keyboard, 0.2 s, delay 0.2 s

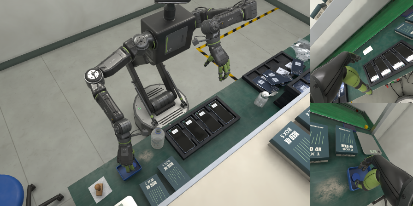R -96 1068 367, 14 99 0, -4 1 -100, 36, tips 15 21 124, 24 72 125, 6 72 125, -10 41 66, -21 40 59. L 309 797 748, 0 100 0, -58 0 81, 96, tips 15 12 123, 21 -106 124, 4 -106 125, -13 -107 122, -28 -104 102. Camera 1129, 1 82 57, 100 -2 0

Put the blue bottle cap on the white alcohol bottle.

R> a1 f12 s1 q1
